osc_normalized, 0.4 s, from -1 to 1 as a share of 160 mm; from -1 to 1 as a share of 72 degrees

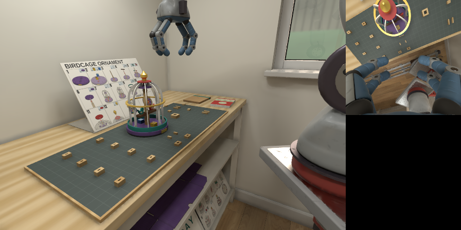R 604 -303 1094, 1 0 -100, -85 -53 -1, 59, tips 18 -37 138, 18 38 138, -18 38 138, -18 -38 139. Base. Camera 641 311 1105, -4 -94 -33, -100 5 -2

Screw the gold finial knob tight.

[-0.023, 0.014, 0.013, 0.000, 0.000, 0.000, 0.04, 0.000, 0.000, 0.000, 0.000, 0.000, 0.000, 0.000, 0.000, 0.000, 0.000, 0.000, 0.000, 0.000, 0.000, 0.000]
